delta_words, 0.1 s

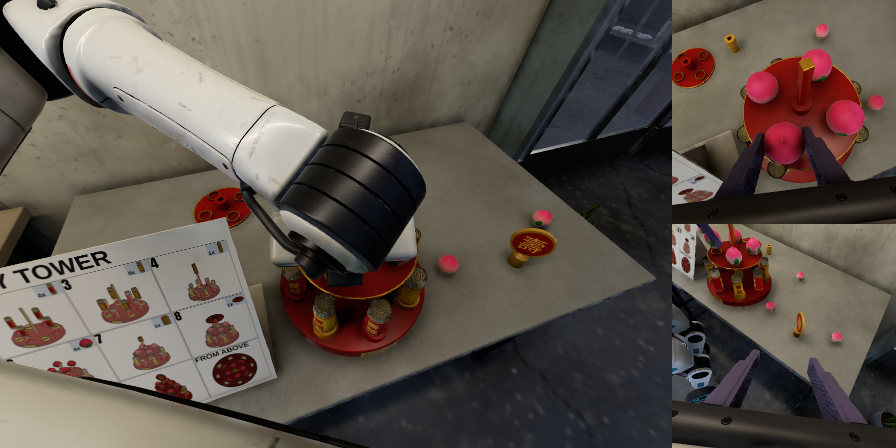R 566 249 129, -52 72 46, 67 0 75, 70. L 2 336 223, -3 89 46, 100 0 5, 54. Base. Head 12 50. Camera 542, 0 77 64, 100 0 0

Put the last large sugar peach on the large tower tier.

R right 0 L down 3 tipaway 0 close 10 B500500500
